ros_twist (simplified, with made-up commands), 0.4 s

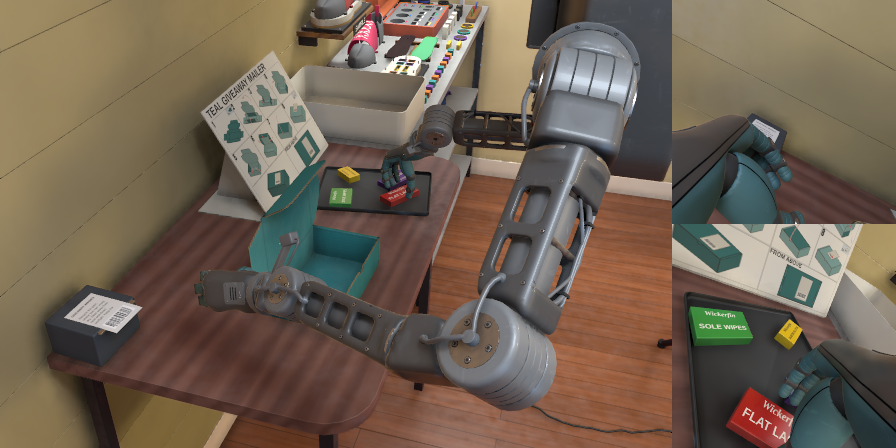R 402 -394 874, -1 0 -100, 82 -57 -1, 54, tips 15 12 125, 21 81 125, 4 81 126, -13 81 121. L 552 222 1013, 36 -79 -50, -91 -42 0, 31, tips 15 -24 124, 21 -70 125, 4 -70 125, -12 -70 122. Base. Camera 71 1099 1741, 26 -80 -54, -95 -30 -2

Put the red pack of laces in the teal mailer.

right_twist: {linear: {x: 0.000, y: -0.001, z: -0.032}, angular: {x: 0.00, y: 0.00, z: 0.01}}
right_gripper: {position: 0.038}
right_thumb: {thumb_x: 0.000, thumb_y: 0.013, thumb_z: 0.000}
right_index: {index_x: 0.000, index_y: -0.017, index_z: 0.000}
right_middle: {middle_x: 0.000, middle_y: -0.021, middle_z: 0.000}
right_ring: {ring_x: 0.000, ring_y: -0.017, ring_z: 0.000}
left_twist: {linear: {x: 0.000, y: 0.000, z: 0.000}, angular: {x: 0.00, y: 0.00, z: 0.00}}
left_gripper: {position: 0.031}
left_thumb: {thumb_x: 0.000, thumb_y: 0.000, thumb_z: 0.000}
left_index: {index_x: 0.000, index_y: 0.000, index_z: 0.000}
left_middle: {middle_x: 0.000, middle_y: 0.000, middle_z: 0.000}
left_ring: {ring_x: 0.000, ring_y: 0.000, ring_z: 0.000}
cmd_vel: {linear: {x: 0.000, y: 0.000}, angular: {z: 0.000}}
